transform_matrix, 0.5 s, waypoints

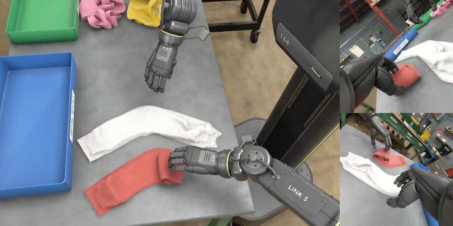R 408 -163 922, 0 0 -100, 79 61 0, 40, tips 13 13 104, 17 66 105, 4 66 106, -10 66 102, -23 68 92. L 461 51 867, 31 -28 -91, -67 61 -42, 42, tips 12 -12 104, 18 -67 105, 3 -67 105, -11 -67 102, -23 -69 92. Base. Camera 660 309 1626, -26 -46 -85, -89 46 3
right matrix: -0.608 0.794 0.002 0.408 0.794 0.608 -0.003 -0.163 -0.004 -0.001 -1.000 0.922; gripper: 0.040; thumb: 0.013 0.013 0.104; index: 0.017 0.066 0.105; middle: 0.004 0.066 0.106; ring: -0.010 0.066 0.102; little: -0.023 0.068 0.092
left matrix: -0.672 -0.673 0.310 0.461 -0.741 0.611 -0.280 0.051 -0.001 -0.418 -0.909 0.867; gripper: 0.042; thumb: 0.012 -0.012 0.104; index: 0.018 -0.067 0.105; middle: 0.003 -0.067 0.105; ring: -0.011 -0.067 0.102; little: -0.023 -0.069 0.092
base: 0.000 0.000 0.000

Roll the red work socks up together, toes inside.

right matrix: -0.608 0.794 0.002 0.408 0.794 0.608 -0.004 -0.163 -0.004 -0.001 -1.000 0.922; thumb: 0.013 0.012 0.105
left matrix: -0.673 -0.658 0.337 0.465 -0.739 0.601 -0.303 0.048 -0.003 -0.454 -0.891 0.845; thumb: 0.013 -0.012 0.104
